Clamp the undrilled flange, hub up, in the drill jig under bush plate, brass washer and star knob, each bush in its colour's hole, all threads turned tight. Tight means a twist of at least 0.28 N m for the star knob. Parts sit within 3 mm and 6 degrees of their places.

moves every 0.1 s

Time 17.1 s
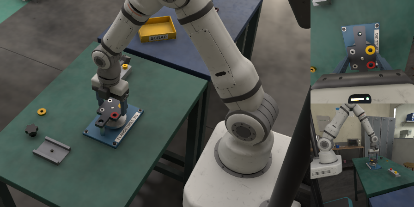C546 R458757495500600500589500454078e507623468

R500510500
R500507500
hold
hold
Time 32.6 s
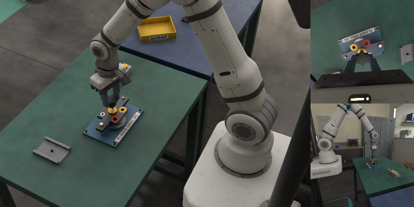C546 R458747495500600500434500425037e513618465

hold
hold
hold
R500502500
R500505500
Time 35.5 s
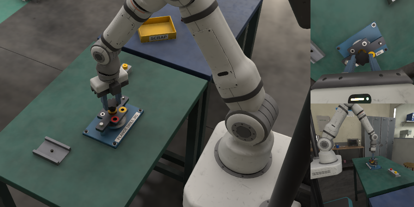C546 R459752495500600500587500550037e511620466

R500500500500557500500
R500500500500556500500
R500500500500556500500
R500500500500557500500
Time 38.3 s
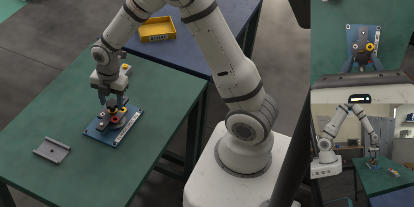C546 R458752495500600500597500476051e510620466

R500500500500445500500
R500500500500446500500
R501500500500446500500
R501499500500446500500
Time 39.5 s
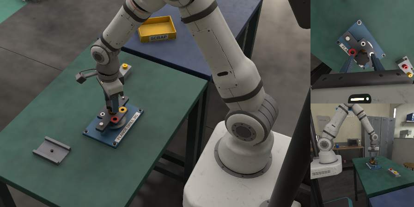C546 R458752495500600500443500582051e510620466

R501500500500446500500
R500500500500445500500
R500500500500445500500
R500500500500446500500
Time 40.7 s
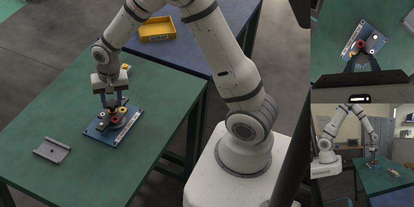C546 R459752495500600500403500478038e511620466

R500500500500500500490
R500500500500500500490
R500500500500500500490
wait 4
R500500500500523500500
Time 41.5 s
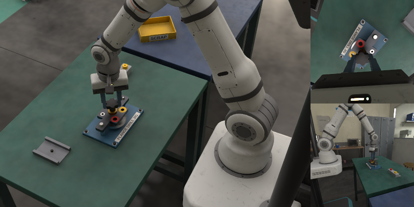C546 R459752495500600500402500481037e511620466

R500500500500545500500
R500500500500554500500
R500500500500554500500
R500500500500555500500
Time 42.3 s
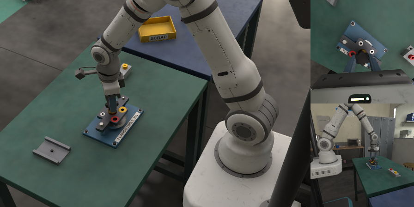C546 R459752495501600500483500599037e510620466

R499500500500555500500
R499500500500555500500
R499500500500555501500
R499500500500555501500
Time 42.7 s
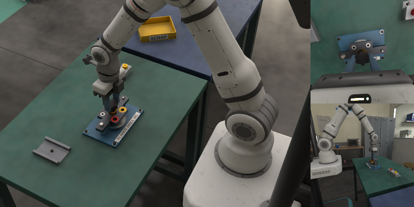C546 R459752495501600500560499580037e510620466

R499500500500554501500
R499500501500554501500
R499500501500555501500
R499500501500555501500
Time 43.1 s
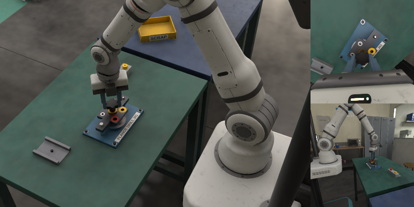C546 R459752495501600500599499512037e510620466

R500500501500555501500
R500500501500555501500
R500500501500555501500
R500500501500554501500
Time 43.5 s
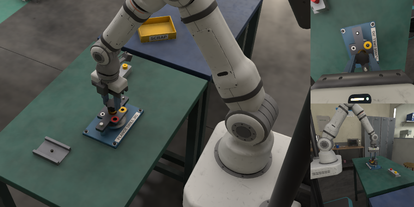C546 R458752495501600500577499437037e510620467

R500500501500554500500
R500500501501555500500
R500500500501555500500
R500500500501555500500
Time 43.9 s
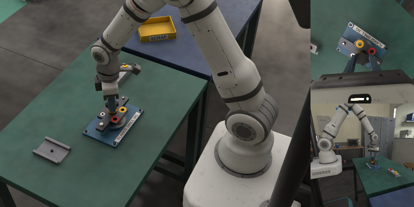C546 R458752495501600500518500402037e510620467

R500500500501551500500
R500500500501532500500
R500500500501512500500
hold
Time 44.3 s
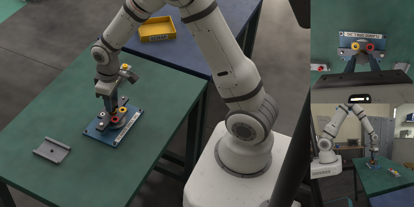C546 R458752495500600500469500405037e510620467

hold
R500500500501500500514
hold
hold
hold
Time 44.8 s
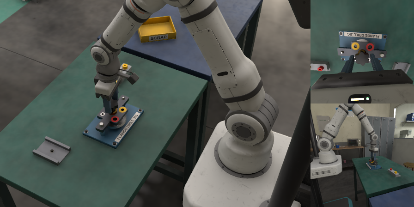C546 R458752495500600500469500405051e510620467

hold
hold
R500499500500496500500
R500499500500477500500
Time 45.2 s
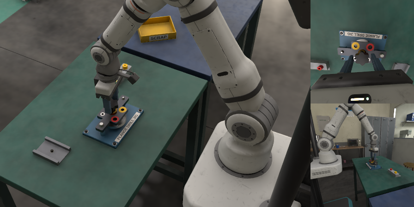C546 R458752495500600500471501404051e510620466

R500500500500457500500
R501500500500448500500
R501500500500446500500
R500500500500446500500
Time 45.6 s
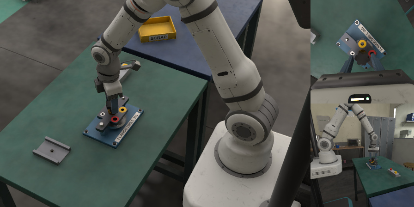C546 R459752495500600500549500413051e511620466

R500500500500446500500
R500500500500446500500
R500499500500445499500
R500499500500445499500
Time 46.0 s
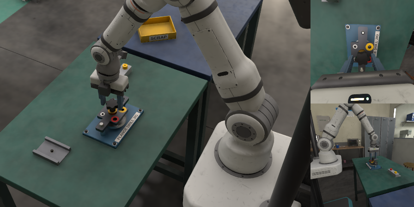C546 R458752495501600500597499475051e510620466

R500500500500446500500
R500500500500446500500
R500500500500446500500
R500500500500445500500
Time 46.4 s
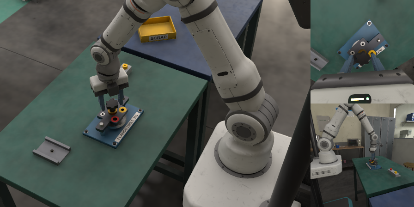C546 R458752495500600500585500552051e510620466

R501500500500445500500
R501500500500446500500
R500500500500446500500
R500500500500445500500
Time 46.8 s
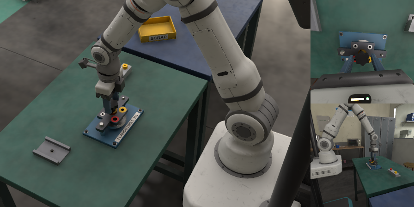C546 R458752495500600500521500598051e510620467

R500500500501445500500
R500500500501446500500
R500499500500446500500
R500499500500446500500
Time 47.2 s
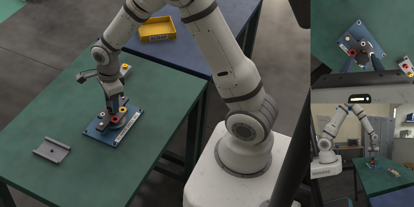C546 R458752495500600500444500583051e510620466

R500500500500446500500
R500500500500445500500
R500500500500445500500
R500500500501446500500
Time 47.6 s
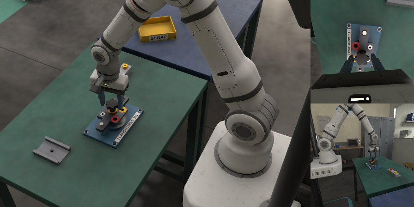C546 R458752495500600500402500517051e510620467

R500500500501449500500
R500500500500468500500
R501500500500488500500
hold
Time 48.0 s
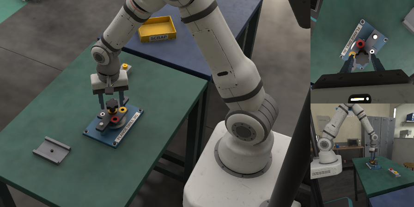C546 R459752495500600500402500478051e510620467

R500499500500500500460
R500499500500501500460
R500500500500501500460
R500500500500500500460
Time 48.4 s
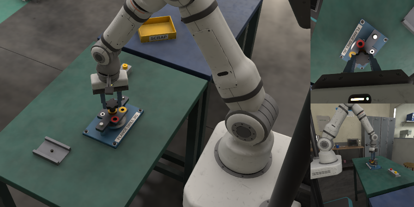C546 R459752495500600500402500479038e510620466

R500500500500500500461
hold
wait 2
R500500500500523500500
R500500500500546500500
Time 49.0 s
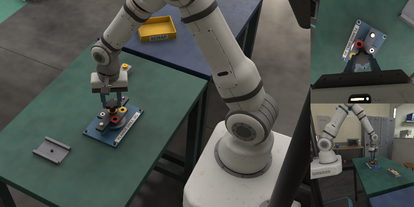C546 R459752495500600500400500502037e510620466

R500500500500556500500
R500500500500556500500
R500500500500556500500
R500500500500557500500
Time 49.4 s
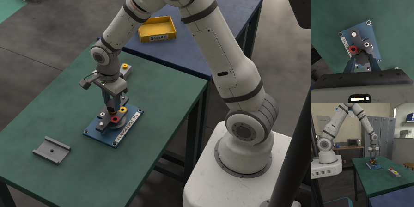C546 R459752495501600500434500575037e510620466

R500500500500557501500
R499500500500557501500
R499500500500557501500
R499500500500556501500
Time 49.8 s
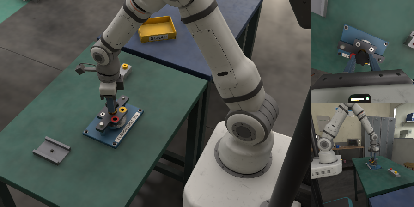C546 R459752495501600500511500599037e510620466

R499500500500556501500
R499500500500557501500
R499500500500557501500
R499500500500557501500
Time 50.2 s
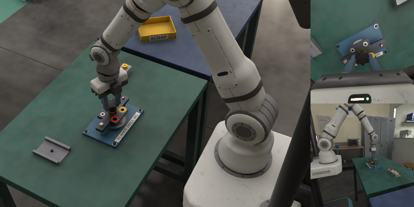C546 R459752495501600500581499558037e510620467

R499500500500557501500
R500500500501556501500
R500500501501556501500
R500500501501557501500
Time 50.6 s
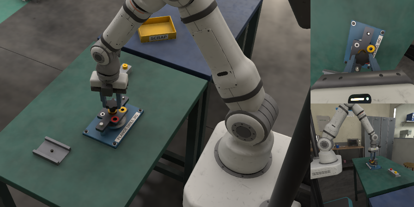C546 R459752495501600500599499490037e510620467

R500500501501557500500
R500500501501553500500
R500500501501533500500
R500500500501512500500
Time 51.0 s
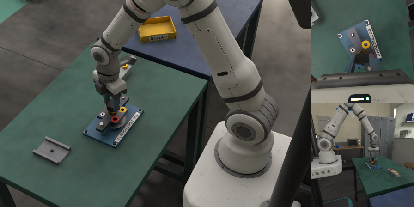C546 R458752495500600500568499427037e510620467

hold
hold
R500500500501521500500
R500500500501539500500
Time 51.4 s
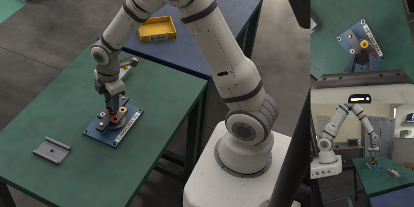C546 R458752495500600500552499414037e510620467

R500500500501530500500
R500500500501511500500
hold
hold
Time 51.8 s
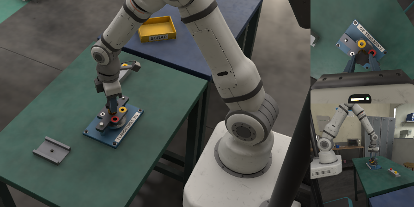C546 R458752495500600500536500407037e510620467

R500500500501521500500
R500500500501539500500
R500500500501530500500
R500500500501512500500
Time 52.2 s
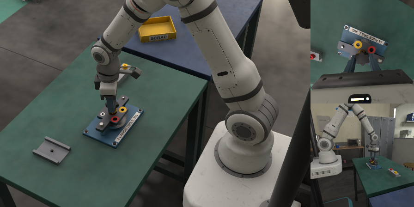C546 R458752495500600500498500400037e510620467

hold
hold
R500500500500515500500
R500500500500528500500
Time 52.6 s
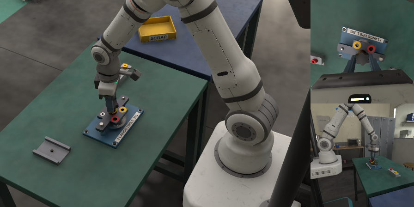C546 R458752495500600500483500401037e510620467

R500500500501522500500
hold
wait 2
R500500500500500500514
hold
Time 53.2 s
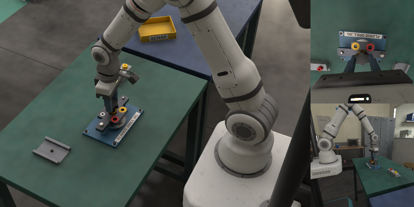C546 R458752495500600500470500405037e510620467

hold
hold
hold
hold
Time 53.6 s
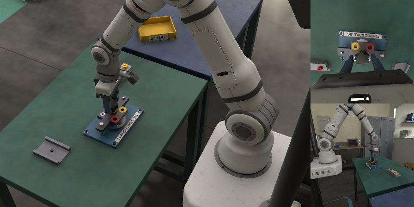C546 R458752495500600500470500405051e510620467

R500500500500488500500
R500500500501466500500
R500499500501449500500
R500499500500444500500
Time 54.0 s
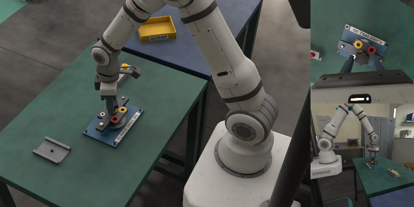C546 R458752495500600501513501401051e510620466

R500500500500443500500
R500500500500443499500
R501500500500444499500
R500500500500444500500
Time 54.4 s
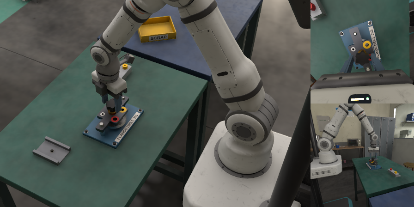C546 R458752495501600500582500443051e510620467

R500500500500443500500
R500499500500443500500
R500499500500456500500
R501500500500478500500
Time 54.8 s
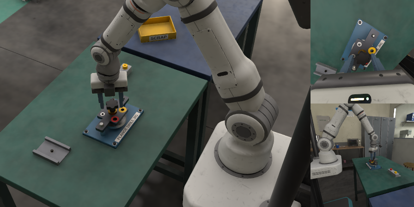C546 R458752495500600500599500517051e510620467

hold
R500500500
R500500500500501500460
R500500500500500500460
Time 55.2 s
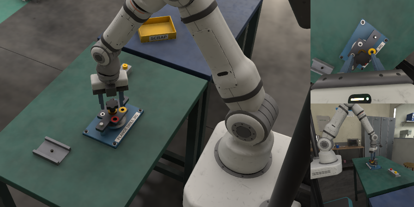C546 R458752495500600500598500522051e510620467

R500500500500500500460
R500499500500500500460
R500499500500500500461
hold
